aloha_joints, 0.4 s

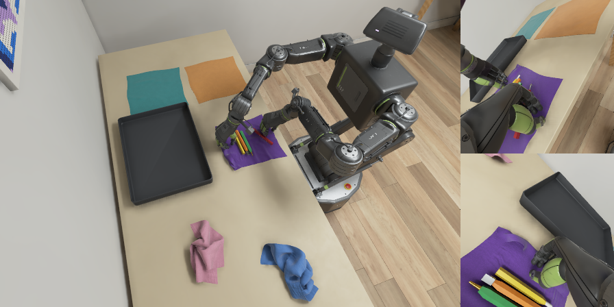R joints 94 4 -100 49 83 -67 43, 639 -9 797, -22 -2 -98, 97 10 -22, 9, tips 15 34 124, 21 58 125, 5 59 125, -13 60 121, -27 62 109. L joints 95 22 -98 114 59 -69 73, 431 -31 796, -4 1 -100, -89 46 4, 10, tips 15 -34 125, 20 -59 126, 4 -60 125, -13 -60 122, -28 -62 109. Torso joints 254. Base. Camera 861 638 1835, -17 -49 -85, -95 32 0
[1.652, 0.383, -1.713, 1.988, 1.021, -1.199, 1.269, 0.10, 0.015, -0.034, 0.125, 0.020, -0.059, 0.126, 0.004, -0.060, 0.125, -0.013, -0.060, 0.122, -0.028, -0.062, 0.109, 1.640, 0.068, -1.743, 0.855, 1.448, -1.161, 0.748, 0.10, 0.015, 0.034, 0.124, 0.021, 0.058, 0.125, 0.005, 0.059, 0.125, -0.013, 0.060, 0.121, -0.027, 0.062, 0.109, 0.254, 0.000, 0.000, 0.000]

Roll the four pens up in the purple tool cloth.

[1.651, 0.382, -1.714, 1.984, 1.022, -1.198, 1.267, 0.11, 0.015, -0.034, 0.124, 0.021, -0.060, 0.126, 0.004, -0.060, 0.125, -0.013, -0.061, 0.122, -0.028, -0.062, 0.109, 1.607, -0.013, -1.717, 0.657, 1.463, -1.140, 0.629, 0.14, 0.015, 0.034, 0.124, 0.021, 0.064, 0.127, 0.004, 0.062, 0.127, -0.013, 0.060, 0.122, -0.027, 0.063, 0.109, 0.254, 0.000, 0.000, 0.000]
